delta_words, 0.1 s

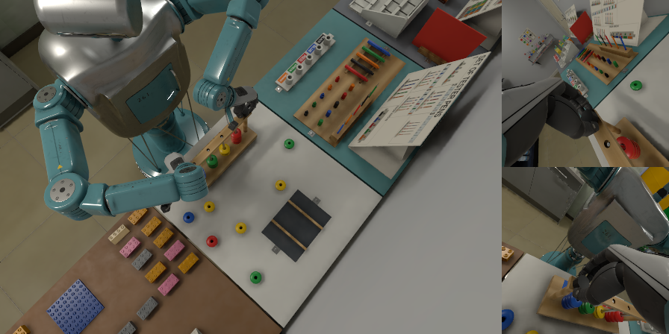R -201 882 259, 0 100 0, -55 0 84, 21, tips 15 28 124, 21 65 126, 4 64 125. L -10 882 472, 0 100 0, -73 0 -68, 22, tips 15 -26 125, 21 -64 126, 4 -63 126. Base. Camera 1882, 1 95 31, 100 -1 0

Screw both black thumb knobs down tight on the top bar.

R away 1 cw 17 close 15t501508498i500494498m500497499 L right 1 cw 18 close 16t501489498i500506499m500501499 B500500500
